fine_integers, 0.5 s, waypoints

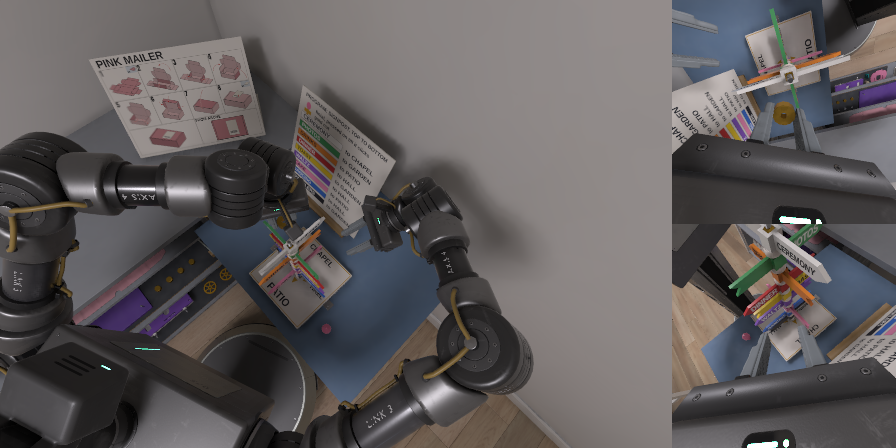R 512 -190 247, -43 56 -71, 79 61 0, 39. L 466 -52 339, 0 0 -100, -61 79 0, 28. Base. Camera 264 -250 961, 36 14 -92, 40 -91 2
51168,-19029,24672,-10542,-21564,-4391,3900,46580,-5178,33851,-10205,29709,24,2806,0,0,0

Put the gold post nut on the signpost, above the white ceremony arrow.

51209,-19011,24658,-10546,-21562,-4388,3900,45396,-6109,33584,-10185,29730,-12,26,3,0,4
